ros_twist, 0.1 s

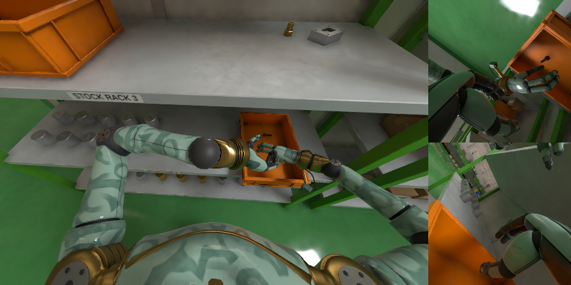R 410 -169 109, 42 46 -79, 25 77 58, 45, tips 13 11 104, 18 69 105, 3 69 105. L 346 -120 257, 82 -52 -24, 56 65 51, 46, tips 13 -10 104, 18 -68 105, 4 -69 105. Camera 127 2 579, 57 4 -82, 6 -100 0

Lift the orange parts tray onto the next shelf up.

right_twist: {linear: {x: 0.119, y: -0.145, z: 0.004}, angular: {x: -0.50, y: -0.52, z: 0.41}}
right_gripper: {position: 0.046}
right_thumb: {thumb_x: 0.000, thumb_y: 0.000, thumb_z: 0.000}
right_index: {index_x: 0.000, index_y: 0.000, index_z: 0.000}
right_middle: {middle_x: 0.000, middle_y: 0.000, middle_z: 0.000}
left_twist: {linear: {x: 0.053, y: 0.052, z: -0.097}, angular: {x: -0.32, y: 1.07, z: 0.49}}
left_gripper: {position: 0.046}
left_thumb: {thumb_x: 0.000, thumb_y: 0.000, thumb_z: 0.000}
left_index: {index_x: 0.000, index_y: 0.000, index_z: 0.000}
left_middle: {middle_x: 0.000, middle_y: 0.000, middle_z: 0.000}
